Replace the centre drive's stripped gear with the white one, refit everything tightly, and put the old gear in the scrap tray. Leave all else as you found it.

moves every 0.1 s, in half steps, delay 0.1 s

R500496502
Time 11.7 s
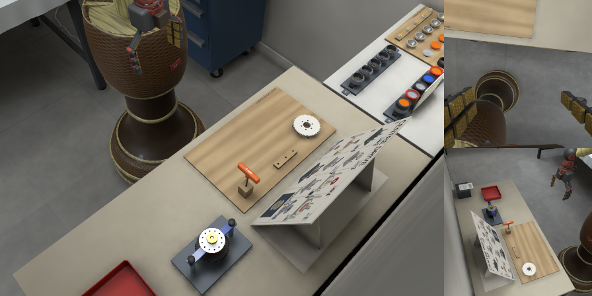C556 R460682448500600500440500420132e431571538

hold
hold
R498498504
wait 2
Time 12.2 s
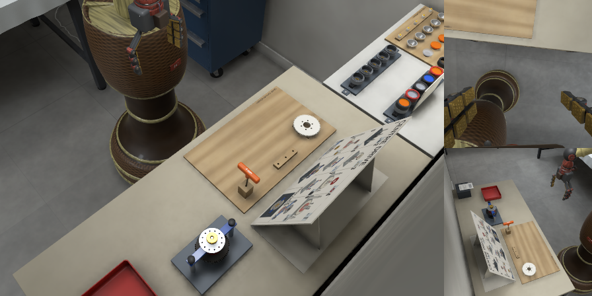C556 R460682448500600500440501420132e431571538

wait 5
R500494504
R498494506
hold
hold
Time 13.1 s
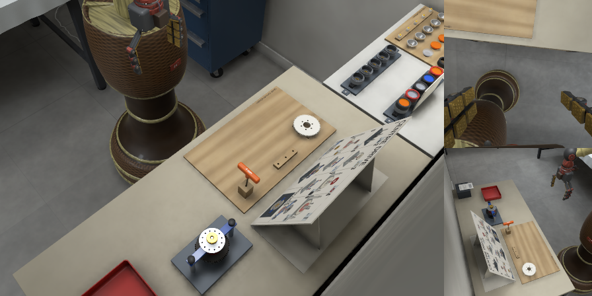C556 R460682448500600500440501420132e430571538

R500496502
hold
B501498500
B504490500
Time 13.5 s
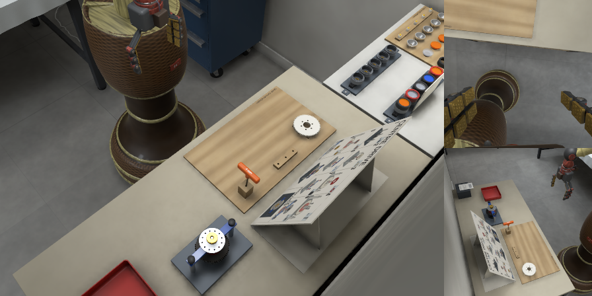C556 R460682448500600500440501420132e430571538

B509480500
R496500496500500500500 B513469500
B517459500
B521450500
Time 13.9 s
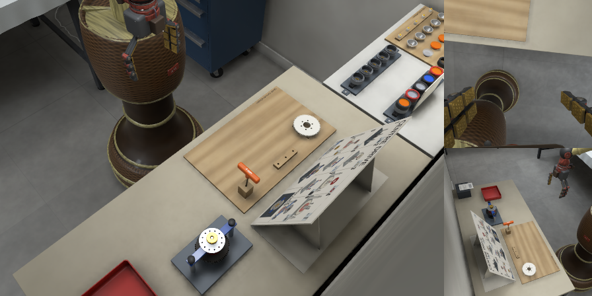C556 R458682439500600500440500420132e429571530

B524444500
B526439500
B527436500
B528435500
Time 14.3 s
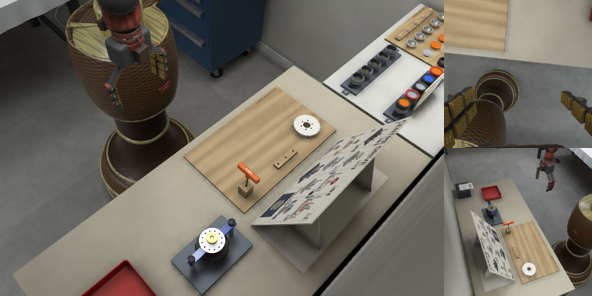C556 R450682410500600500440500420132e421571501

B527437500
B525440500
B523445500
B520452500
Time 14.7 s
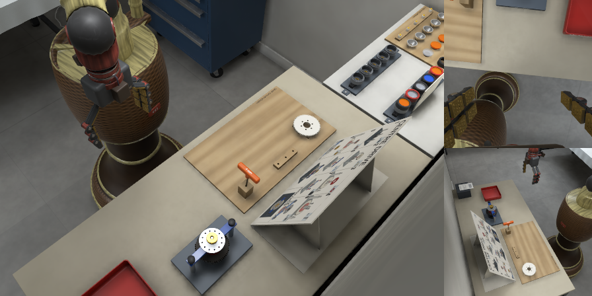C556 R444682387500600500440500420132e416571481

B517462500
B512472500
B507483500
hold
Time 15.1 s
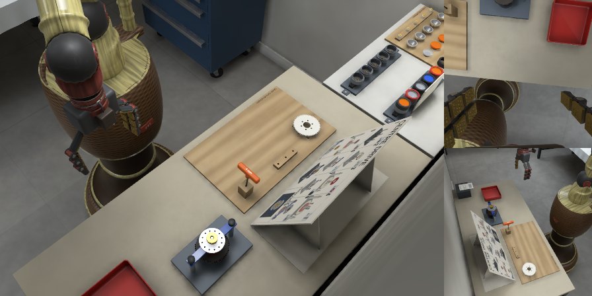C556 R440682372500600501440500420132e411571464

hold
hold
hold
hold
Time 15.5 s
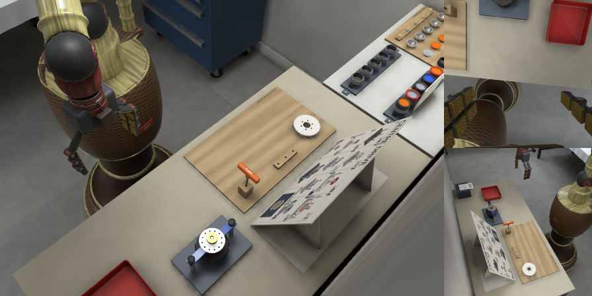C556 R440681372500600500440500420132e411571462

hold
hold
hold
hold
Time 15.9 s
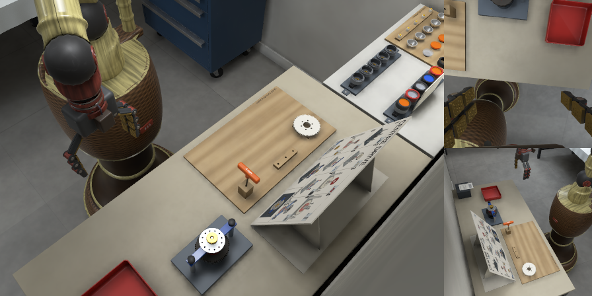C556 R440682371500600500440500420132e411571462

hold
hold
E512503
E539510
E571519
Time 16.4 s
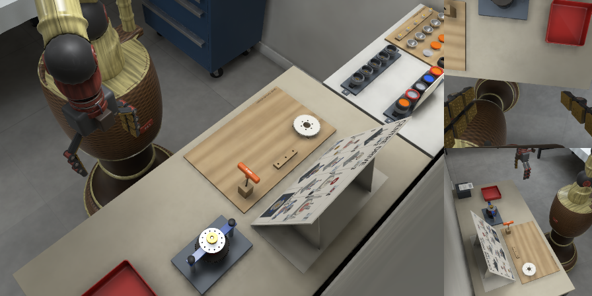C556 R440682371500600500440500420132e411571462

E595526
E600528
E582523
E551514
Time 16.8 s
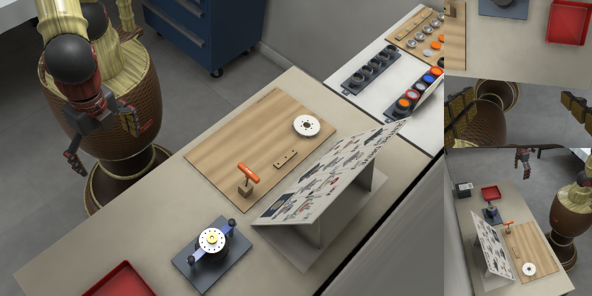C556 R440682371500600500440500420132e411571462

hold
hold
hold
hold
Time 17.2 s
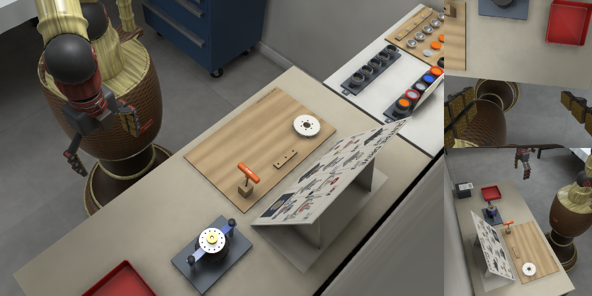C556 R440682371500600500440500420132e411571462

hold
hold
R508502498500516500460
R520508491500536500460
R538518481500562500460
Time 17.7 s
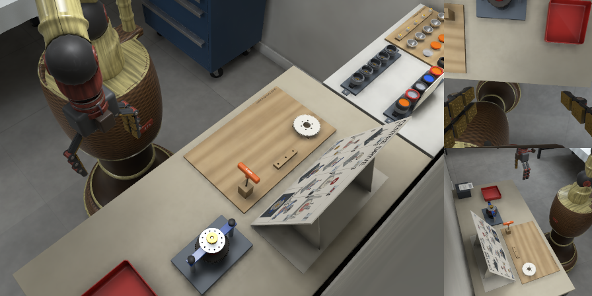C556 R441682371500600500434500425132e411571461

R549524474498582499500
R557528469498596499500
R557528469498600499460
R558528470498600499460
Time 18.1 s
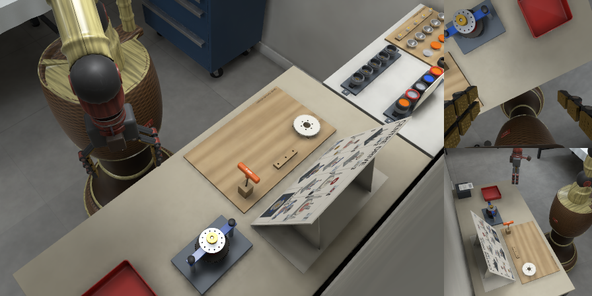C556 R453689364499600501401499484117e418575450

R559528468498600499460
R559530468498602499460
R559530468497602498460
R557530469497602498460
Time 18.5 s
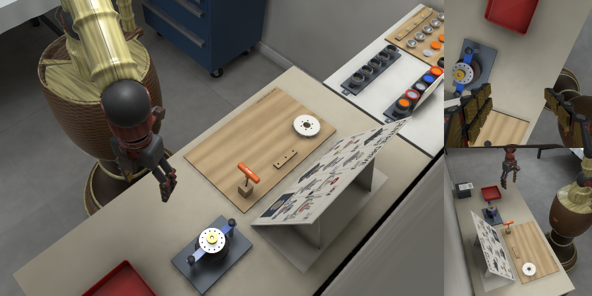C556 R464694357499600501411499546085e423578442

R558528470497602498461
R558528470499602497500
R559528468499602497500
R558528467498602499500
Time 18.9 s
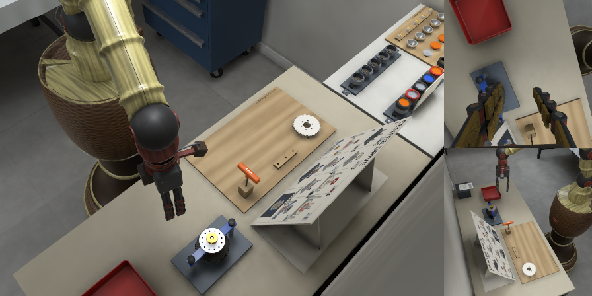C556 R476701350499600501464499593048e431584433

R558528467497602498500
R558528470497600498500
R554528472497596498500
R548524475498584499500
